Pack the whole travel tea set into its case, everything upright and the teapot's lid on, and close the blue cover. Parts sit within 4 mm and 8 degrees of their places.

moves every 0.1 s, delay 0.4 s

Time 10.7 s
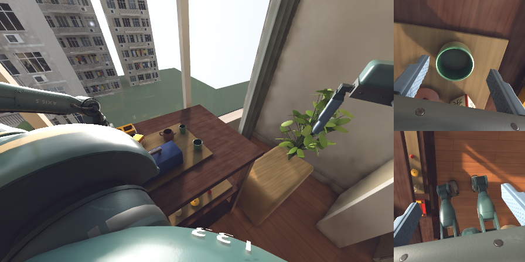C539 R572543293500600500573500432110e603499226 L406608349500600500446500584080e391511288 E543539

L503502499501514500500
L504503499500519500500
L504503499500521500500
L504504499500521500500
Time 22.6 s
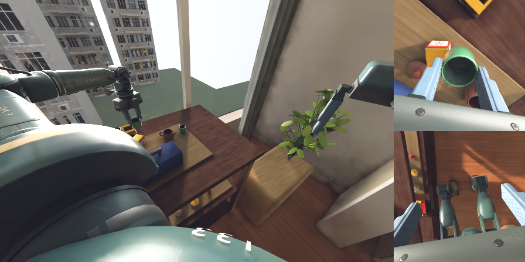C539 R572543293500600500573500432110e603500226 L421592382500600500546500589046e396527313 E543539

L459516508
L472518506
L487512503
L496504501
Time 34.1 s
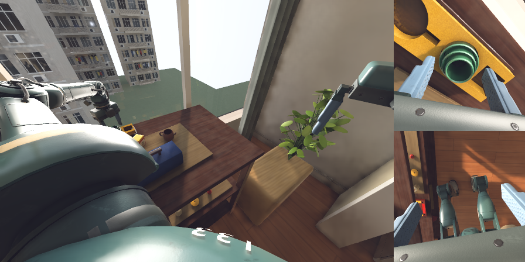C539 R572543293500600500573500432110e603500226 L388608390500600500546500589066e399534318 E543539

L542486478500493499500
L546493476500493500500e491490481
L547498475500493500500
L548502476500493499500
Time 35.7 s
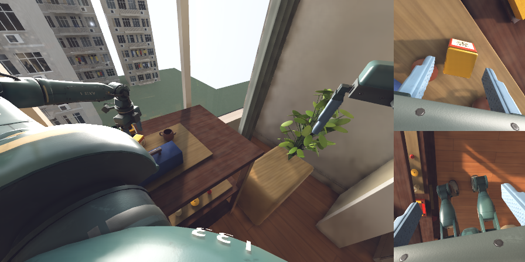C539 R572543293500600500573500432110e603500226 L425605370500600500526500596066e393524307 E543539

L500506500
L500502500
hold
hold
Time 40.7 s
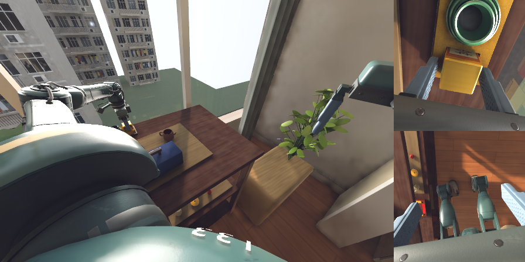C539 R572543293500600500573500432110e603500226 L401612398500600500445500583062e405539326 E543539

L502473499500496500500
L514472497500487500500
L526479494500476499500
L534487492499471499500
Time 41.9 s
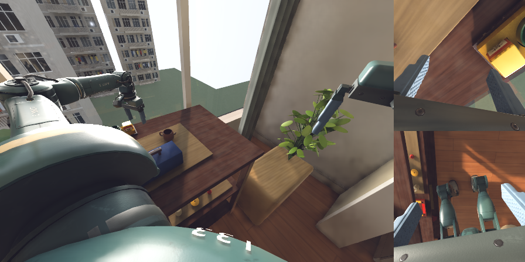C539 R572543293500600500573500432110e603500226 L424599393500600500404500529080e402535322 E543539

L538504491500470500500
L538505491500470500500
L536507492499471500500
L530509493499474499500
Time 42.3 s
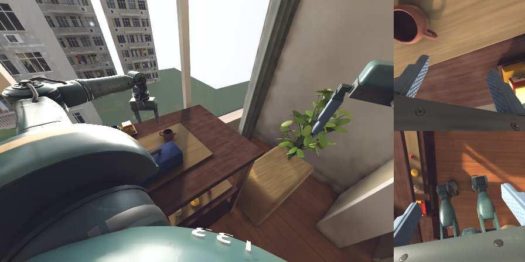C539 R572543293500600500573500432110e603500226 L438599390500600500400500490080e403536324 E543539

L523510495500479499500
L512507497500488500500
hold
L500500500500499500500
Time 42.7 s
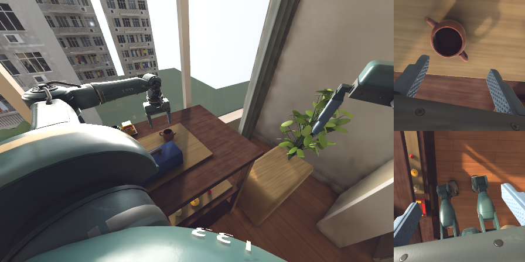C539 R572543293500600500573500432110e603500226 L456602386500600500417500445080e408541329 E543539

hold
hold
L499510501500501500500
L498520502500502500500
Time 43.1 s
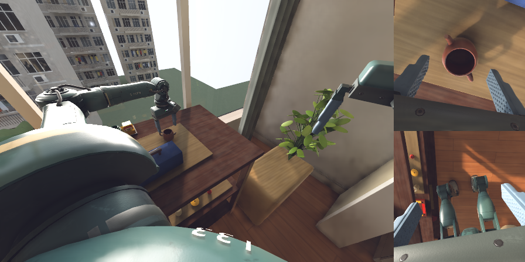C539 R572543293500600500573500432110e603500226 L461604384500600500426500433080e409543330 E543539

L499522501
L500519500
L500515500
L500511500
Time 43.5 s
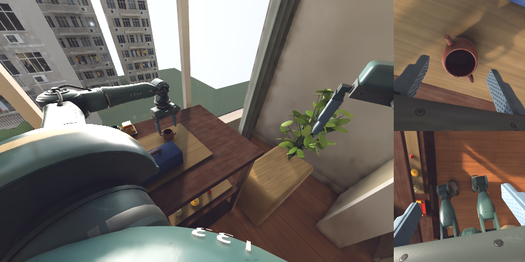C539 R572543293500600500573500432110e603500226 L460607385500600500426500433080e409543330 E543539

L500506500
hold
hold
hold
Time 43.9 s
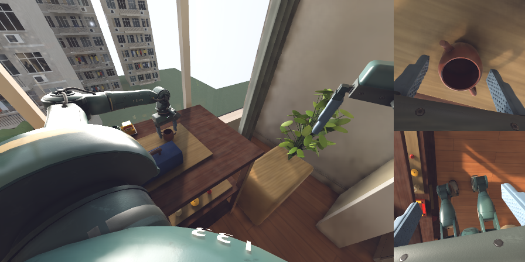C539 R572543293500600500573500432110e603500226 L460615385500600500425500434080e410545331 E543539

L500499501500500500460
L500499501500500500460
L500500500500500500460
L500500500500500500460
L500500500500500500460
L500500500500500500490
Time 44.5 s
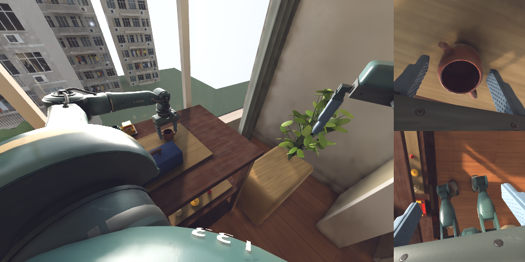C539 R572543293500600500573500432110e603500226 L460615385500600500425500434080e410545331 E543539

L499494500500502500490
L498482500500506500490
L493471499500513500500
L483466498500522500500
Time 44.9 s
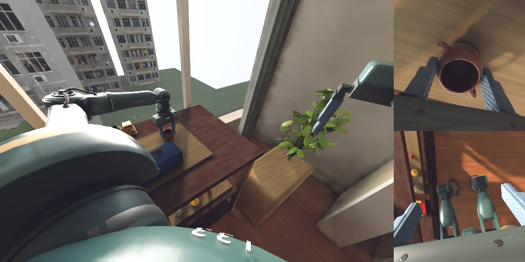C539 R572543293500600500573500432110e603500226 L460615385500600500425500434057e411545331 E543539

L473468497500528500500
L465473497500530500500
L461480496500530500500
L458485496500530500500
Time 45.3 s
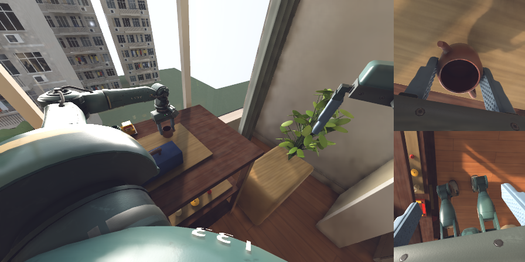C539 R572543293500600500573500432110e603500226 L458607385500600500416500445057e408541328 E543539

L456489496500530500500e485485479
L456491497500530500500
L456493497500530500500
L455495496500530501500
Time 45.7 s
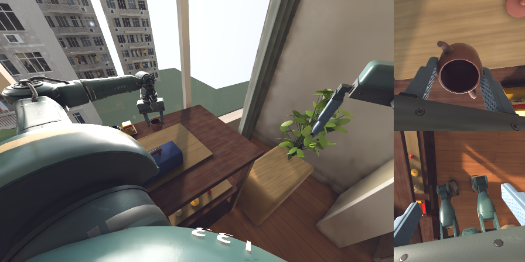C539 R572543293500600500573500432110e603500226 L443596383500600500401500486057e400532320 E543539

L455497496501530501500
L455498496501530500500
L455499496500530500500
L456501497500530500500
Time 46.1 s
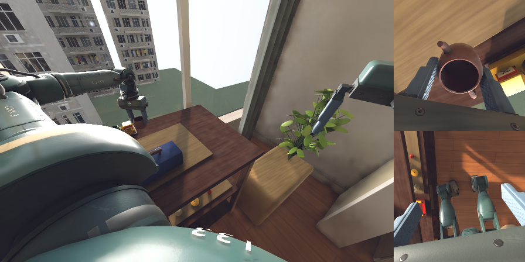C539 R572543293500600500573500432110e603500226 L424593382500600500404500529057e396527312 E543539

L456503497500531501500
L456504496500531501500e496505494
L456505496500531501500
L456508496500530500500
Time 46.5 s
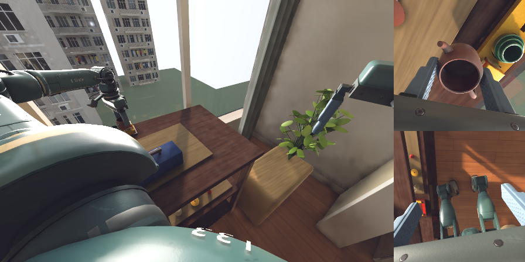C539 R572543293500600500573500432110e603500226 L405592380501600500426500567057e393525307 E543539

L457511497500530500500
L460514497501529501500
L467517497501527501500
L477518498500522501500
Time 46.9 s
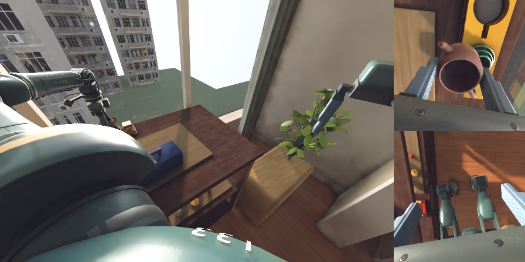C539 R572543293500600500573500432110e603499226 L386594379500600500462500593057e392527305 E543539

L487515499500515500500
L495507500500507500500
hold
hold
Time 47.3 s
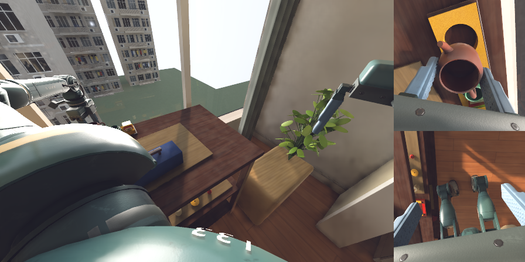C539 R572543293500600500573500432110e603499226 L370601377500600500501500600057e392530308 E543539

hold
L500506499
L501512498
L501513499
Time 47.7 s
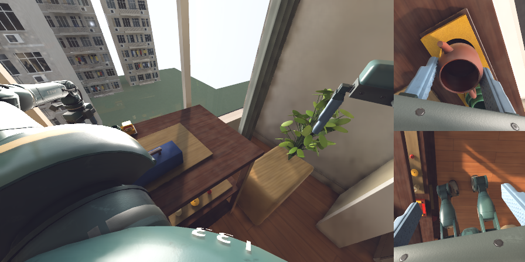C539 R572543293500600500573500432110e603499226 L368604377500600500511500599057e393531308 E543539

L501511499
L500511500
L500512500
L500511500
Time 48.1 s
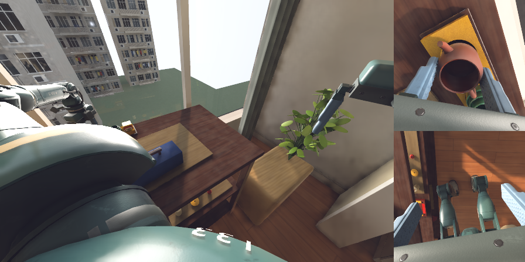C539 R572543293500600500573500432110e603499226 L368606377500600500511500599057e393532308 E543539

L501508500
L500504500
hold
hold
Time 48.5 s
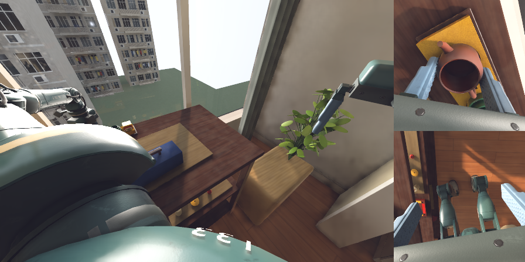C539 R572543293500600500573500432110e603499226 L368611376500600500511500599057e393533310 E543539

L500501500500500500513
hold
hold
hold
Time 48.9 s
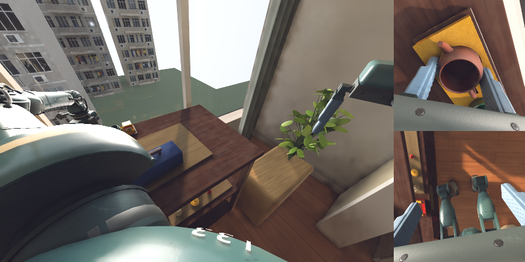C539 R572543293500600500573500432110e603499226 L368614377500600500511500599057e394534310 E543539

L500497500
L500486500
L502474499
L514467494500503500500e491489481
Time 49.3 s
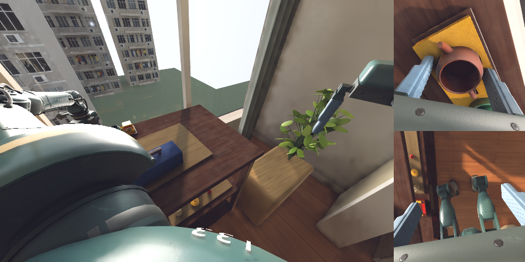C539 R572543293500600500573500432110e603499226 L368614377500600500511500599070e394534311 E543539

L528468489500506500500
L539477486500508500500
L546488483500508500500
L550497482500508500500
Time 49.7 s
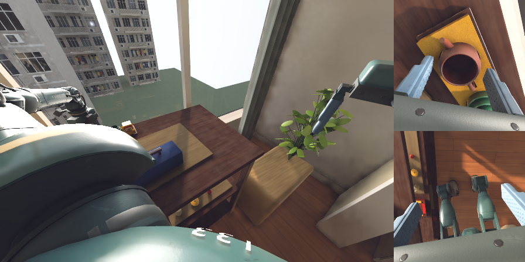C539 R572543293500600500573500432110e603499226 L369608376500600500511500599070e393532309 E543539

L551501482500507499500
L551505482499507499500e498496491
L551507483500508499500e499499496
L550509483500508500500e500499499
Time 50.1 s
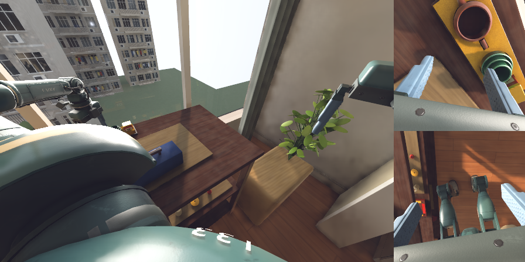C539 R572543293500600500573500432110e603500226 L387598370500600500522500597070e389524296 E543539

L550510482500508500500
L549512483499507499500
L547514484499507499500
L539516487500507500500
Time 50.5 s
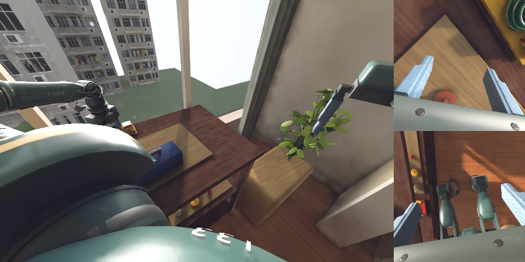C539 R572543293500600500573500432110e603500226 L406600363500600501532500595070e388523293 E543539

L529516490500505500500
L515511494
L505504498
hold
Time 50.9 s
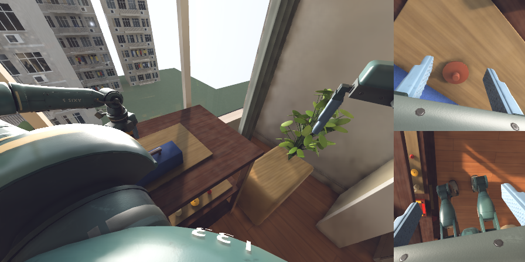C539 R572543293500600500573500432110e603499226 L426605356500600500542500591070e389522297 E543539

hold
L500509500500501500467
L500518500
L500520500
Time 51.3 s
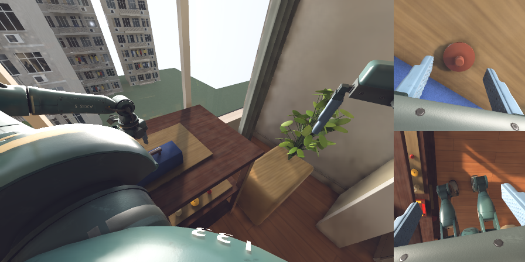C539 R572543293500600500573500432110e603500226 L434609353500600500546500589070e391523301 E543539

L500515500e500506504
L500508499
hold
hold
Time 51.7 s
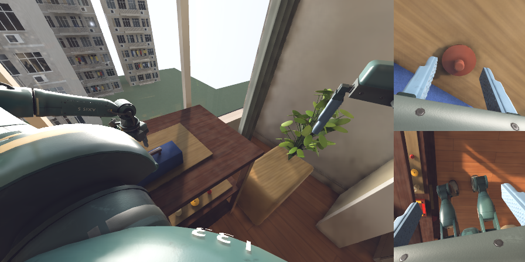C539 R572543293500600500573500432110e603500226 L434615353500600500547500588051e391524303 E543539

hold
L499500500500500500463
hold
hold
hold
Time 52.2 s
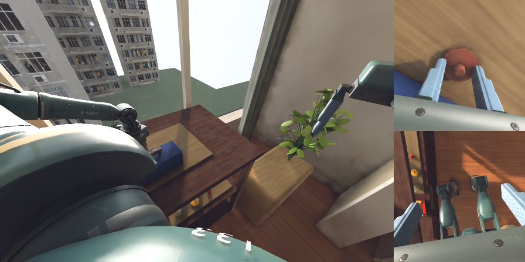C539 R572543293500600500573500432110e603500226 L434617353500600500547500588037e391526303 E543539

hold
hold
L499493501
L498481501
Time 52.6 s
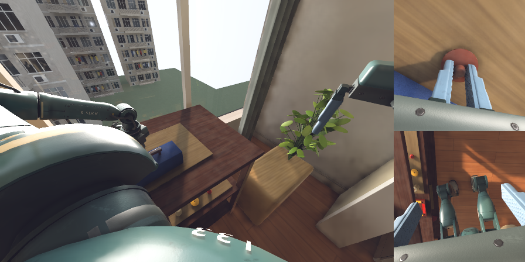C539 R572543293500600500573500432110e603500226 L434617353500600500547500588014e391526303 E543539

L489472504
L475469509
L463472513
L456478515
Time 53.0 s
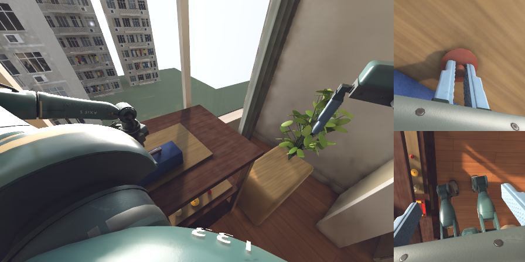C539 R572543293500600500573500432110e603500226 L434614353500600500547500588013e391525302 E543539

L453484517e496501489
L452487517
L451490517
L451492517
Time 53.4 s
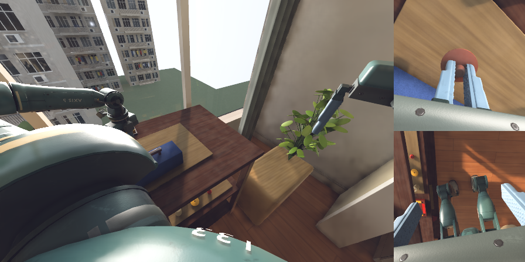C539 R572543293500600500573500432110e603500226 L420602358500600500547500588013e389521295 E543539

L451495518
L451497518
L451498518e503512515
L452500517
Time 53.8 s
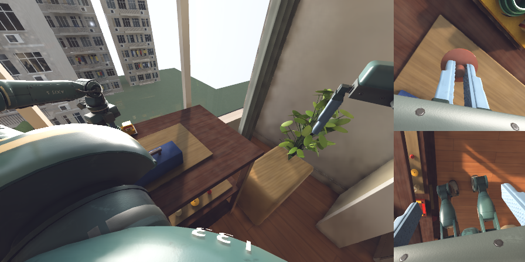C539 R572543293500600500573500432110e603500226 L401598365500600500547500588013e388523293 E543539

L458504515
L467508512
L479507508
L491504503
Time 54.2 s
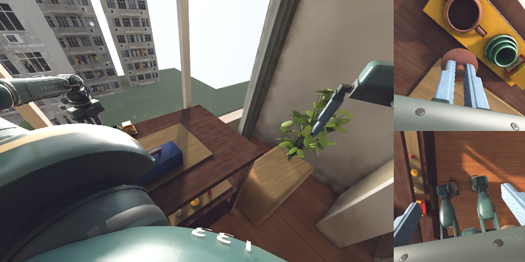C539 R572543293500600500573500432110e603500226 L378596373501600500547500588013e390527301 E543539

L498501501
hold
hold
L500506500
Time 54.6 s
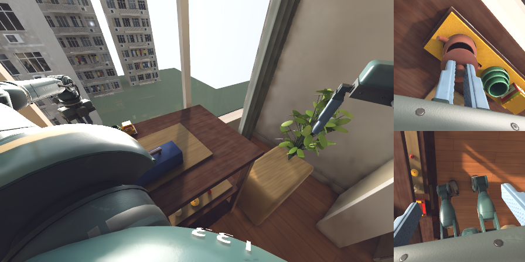C539 R572543293500600500573500432110e603499226 L368599376500600500547500588013e392530306 E543539

L499512500
L499513501
L500511501
L501509500
L500508499
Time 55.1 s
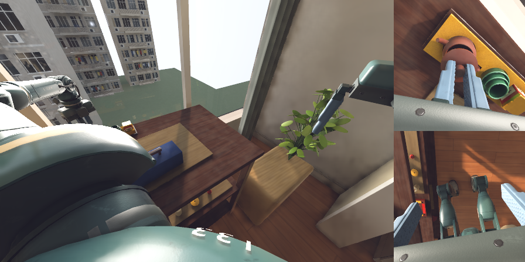C539 R572543293500600500573500432110e603499226 L368600377500600500547500588013e392531307 E543539

L500505500
hold
hold
L500500500500499500523
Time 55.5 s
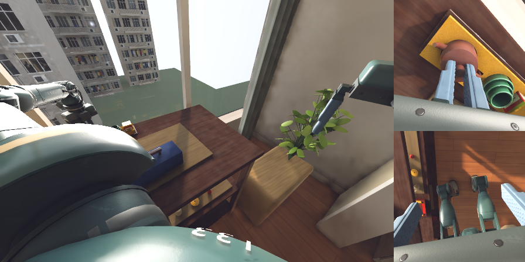C539 R572543293500600500573500432110e603500226 L368605377500600500547500588013e393532308 E543539

hold
hold
hold
hold
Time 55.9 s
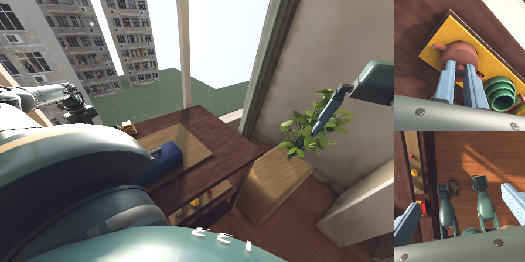C539 R572543293500600500573500432110e603500226 L368606377500600500547500588013e393532308 E543539

hold
L500498500
L503487498500499500500
L508477495501496501500
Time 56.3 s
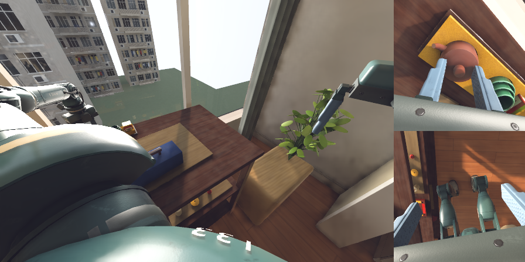C539 R572543293500600500573500432110e603500226 L368606377500600500546500589036e393532308 E543539

L522475489501490502500
L535478482501485503500e490482470
L542482478501483503500e492481470
L544486477501483503500e496481475
L546488477501482503500e499481480
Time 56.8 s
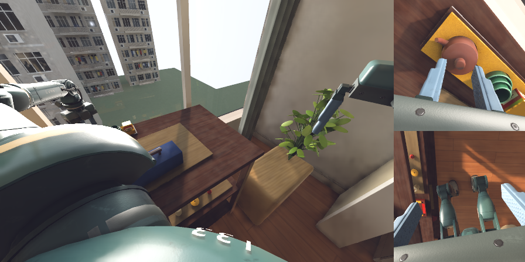C539 R572543293500600500573500432110e603499226 L370601376499600501544500590036e392530305 E543539

L546489477500482503500e501483486
L546490476500482503500e502486490
L546491476500483503500e503488494
L546492476499483503500e503490499
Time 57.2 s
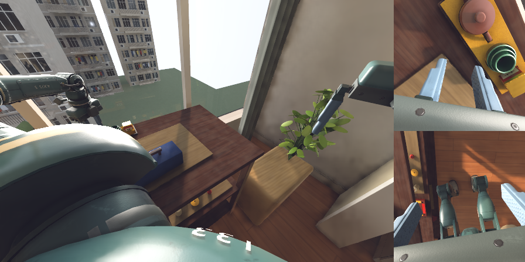C539 R572543293500600500573500432110e603500226 L388593366493600502519500598036e389519291 E543539

L546492476499482503500e504492504
L546493476499482503500e504494508
L546493476498482503500e505497513
L547494475498482503500e506500519
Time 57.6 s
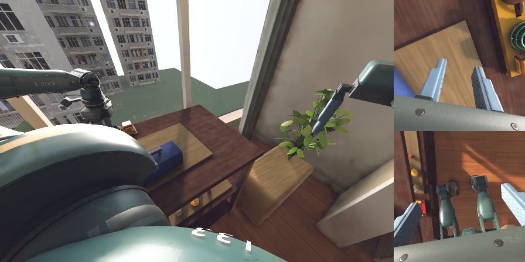C539 R572543293500600500573500432110e603499226 L406588357488599500496499600036e389514288 E543539

L547496475498482503500e506504523
L547496475498483503500
L545498476498483503500
L538502480498485502500
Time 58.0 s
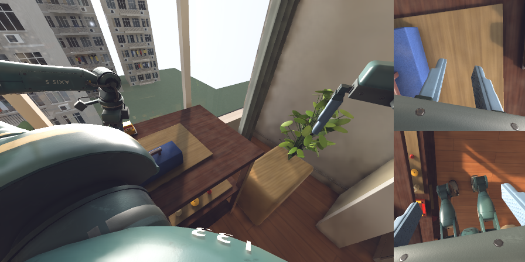C539 R572543293500600500573500432110e603500226 L425585347483598495471500596036e391512291 E543539

L530505484498488502500
L517504491498493501500
L506502497
hold
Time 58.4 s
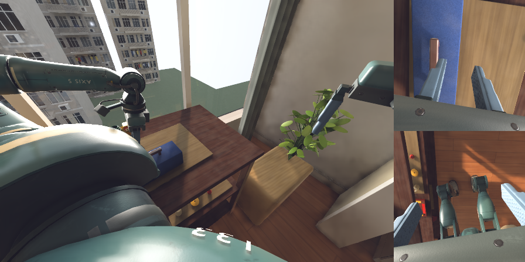C539 R572543293500600500573500432110e603500226 L447584335480597488446499584036e395516306 E543539

hold
L498514501
L497527501
L498530500
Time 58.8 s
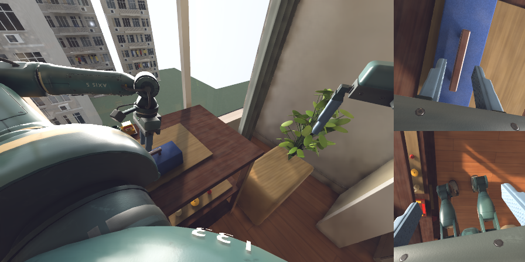C539 R572543293500600500573500432110e603500226 L453585332479597484439500579036e397519310 E543539

L500526500501500500500
L500520500
L500514500
L500508500
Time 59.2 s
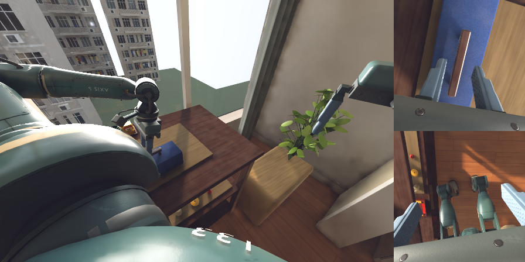C539 R572543293500600500573500432110e603500226 L452591332480597484439500579036e397519311 E543539

hold
hold
hold
L500499500500500500464
